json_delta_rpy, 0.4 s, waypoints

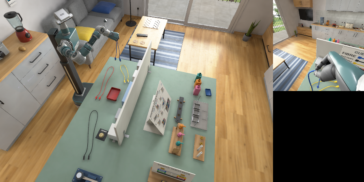R 598 -19 1290, 5 54 -84, 100 -8 1, 0, tips 15 37 125, 16 52 126, 6 45 63, -10 43 56, -22 42 51. Base. Camera 979 -1403 2289, -8 59 -80, 99 12 -1

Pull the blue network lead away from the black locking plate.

{"arm": {"position": {"x": 0.0, "y": 0.0, "z": 0.1}, "thumb": {"thumb_x": 1.7, "thumb_y": 19.9, "thumb_z": -7.8}, "index": {"index_x": 3.8, "index_y": -19.7, "index_z": -8.7}, "middle": {"middle_x": 0.0, "middle_y": 0.0, "middle_z": -0.1}, "ring": {"ring_x": -0.5, "ring_y": -0.4, "ring_z": 0.0}, "little": {"little_x": 0.4, "little_y": -0.3, "little_z": 0.2}}, "base": {"forward": 0.0, "left": 0.2, "turn_left": 0.0}}
